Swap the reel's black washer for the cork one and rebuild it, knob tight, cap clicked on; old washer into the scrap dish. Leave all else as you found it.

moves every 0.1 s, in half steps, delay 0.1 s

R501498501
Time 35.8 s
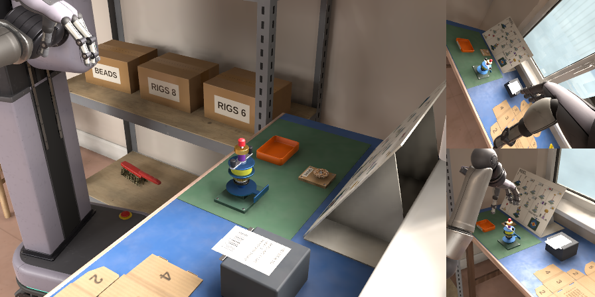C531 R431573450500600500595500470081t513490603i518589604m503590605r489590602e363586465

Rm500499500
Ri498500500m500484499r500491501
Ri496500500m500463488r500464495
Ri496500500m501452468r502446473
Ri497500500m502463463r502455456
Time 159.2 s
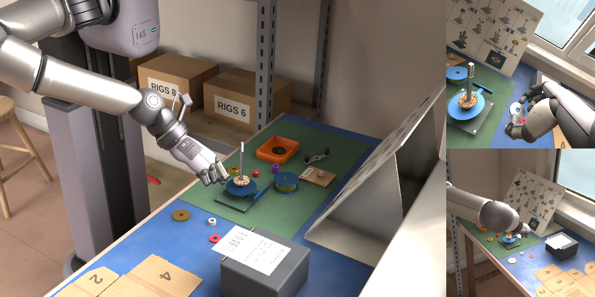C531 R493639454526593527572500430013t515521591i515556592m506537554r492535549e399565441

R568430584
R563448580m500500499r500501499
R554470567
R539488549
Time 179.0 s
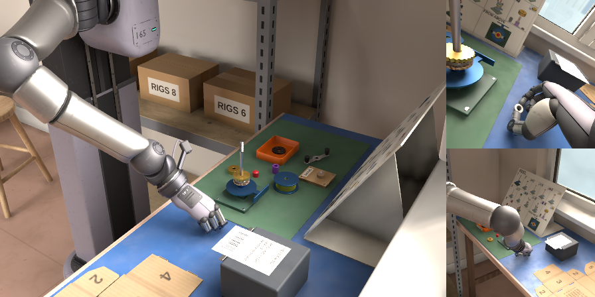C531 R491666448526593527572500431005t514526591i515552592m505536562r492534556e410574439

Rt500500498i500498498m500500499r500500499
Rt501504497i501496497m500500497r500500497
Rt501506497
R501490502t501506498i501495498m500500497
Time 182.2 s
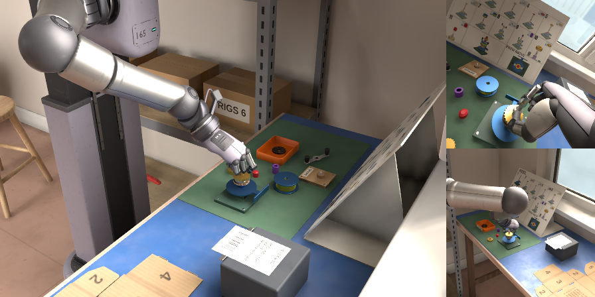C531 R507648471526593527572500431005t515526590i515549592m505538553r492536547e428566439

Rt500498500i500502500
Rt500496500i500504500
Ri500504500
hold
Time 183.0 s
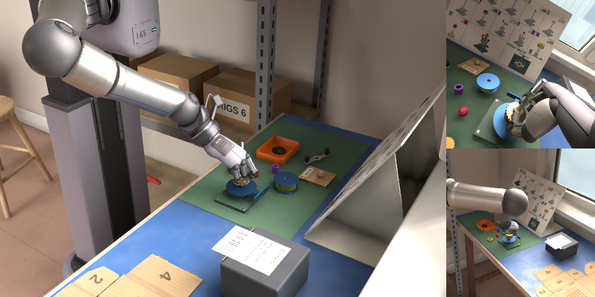C531 R507650471526593527572500431011t514523590i514555592m506537556r492534550e428567439

R499484503m500499504
R501468502m500499504
R501444502
R499424503
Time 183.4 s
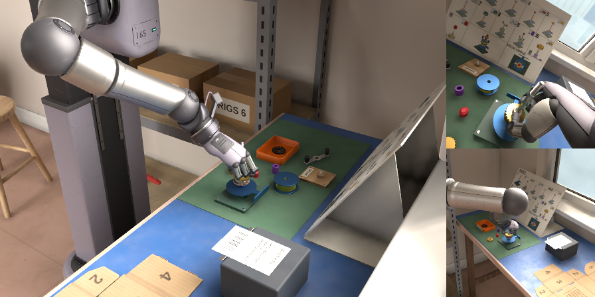C531 R507648471526593527572500431011t514523590i514556592m505537561r492533555e428566439

R499408503
R499404503500498500500
R499416503e469456504
R499434503
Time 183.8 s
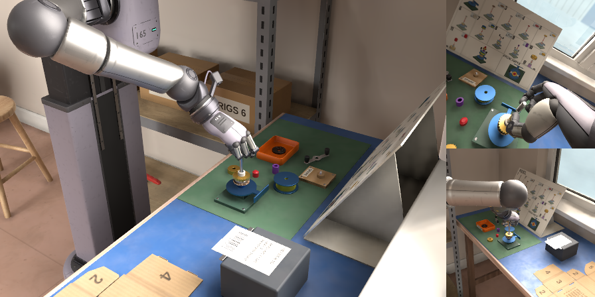C531 R507635471526593527572500431011t514523590i514556592m505537562r492533555e424557439

R499460503
hold
R501492502
hold
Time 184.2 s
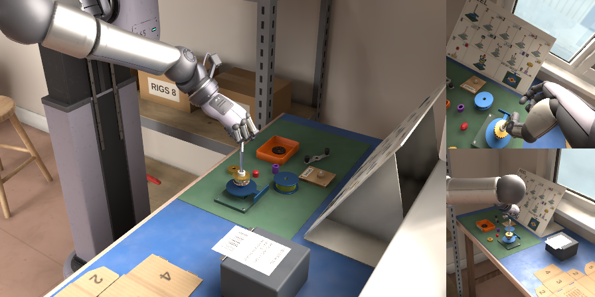C531 R507627471526593527573500431011t514523590i514556592m505537562r492533555e421553440

hold
hold
Rt500500502i500501502m500500501
Rt500494507i500508508m499501510
Rt500483513i501520513m499508527
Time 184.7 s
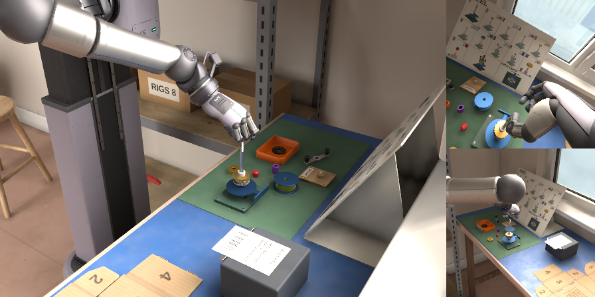C531 R507627471526593527573500431011t514523591i514557593m505537563r492533555e421553440

Rt501473512i504528510m499532539
Rt499474506i504524504m501550532
Rt498483501i503511500m501541516
Rt498491499i503505499m501527503
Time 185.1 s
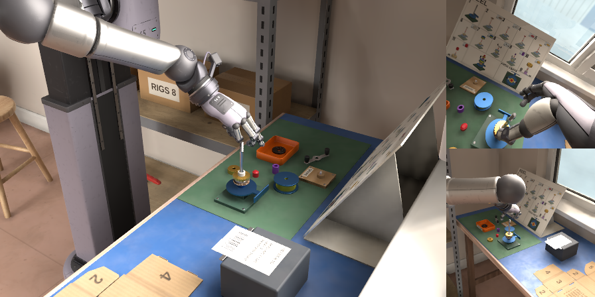C531 R507627471526593527573500431071t514496604i517587605m505572605r492533555e421553440

hold
hold
R515506507495500503500t500508501i501492501m500491500
R534516513488498508500t500511501m500488500
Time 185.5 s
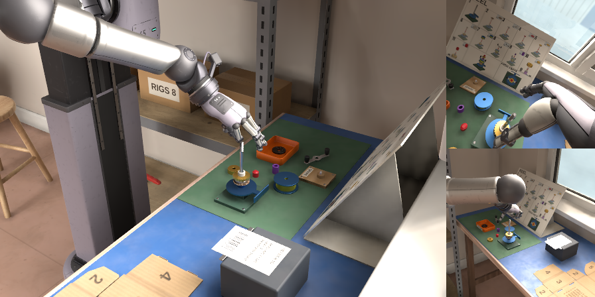C531 R507627471526593527573500431081t513490603i520589604m505589605r492533555e421553440

R556536522482496513500t500508501i500493501
R571556529475494517500t500505500i500495500
R579572533472494519500i500498500m500499500
R582580534469494522500t500507501i500496501m500497500r500501499
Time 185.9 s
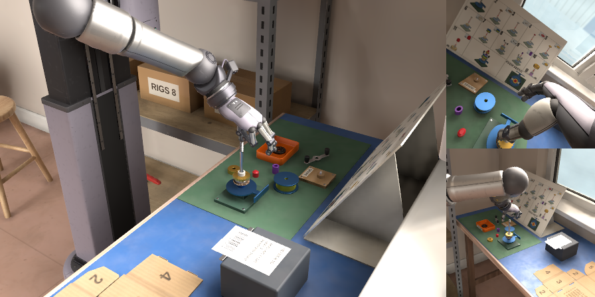C531 R515633474518597518574499433065t513500605i520579605m505577605r492533555e435552442

R580582535469494522500t500501500i500499500m500499500r500500501e643542569
R574582534470494520500t500505500i500497500m500497500r499500500
R561570528475494517500t500498499i500500499m500501500r500500501
R545554523480496514500i500500499
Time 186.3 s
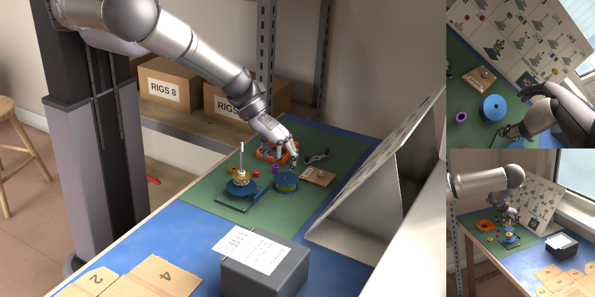C531 R528647478505600502577497436059t513504605i520576606m505575605r491534555e459557452

R526532513
hold
hold
hold
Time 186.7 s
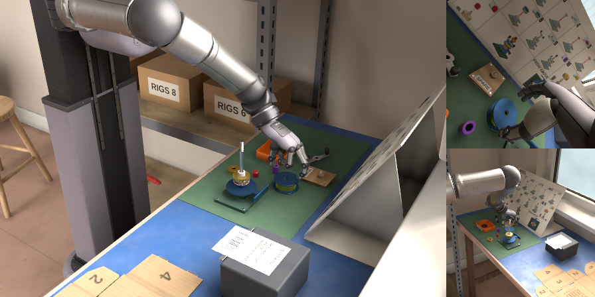C531 R532653480501600495578496437062t513502604i520577605m505576605r492534556e468561460

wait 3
R498498501
hold
hold
R498512501
R498524501
R498534501
